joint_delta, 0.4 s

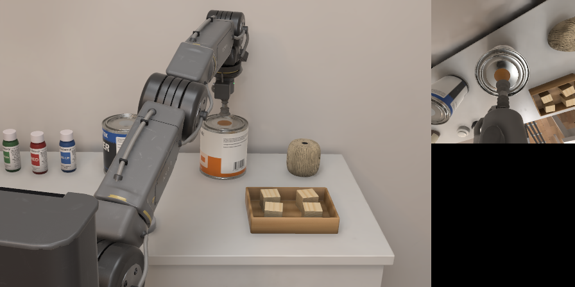R joints 8 59 10 29 -9 86 -3, 726 -64 139, 11 -1 -99, 0 -100 1, 40. Torso joints 437. Base. Camera -633 -280 670, 90 16 -40, 18 -98 3

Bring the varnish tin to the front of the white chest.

R501497500523501480502460 B500500500
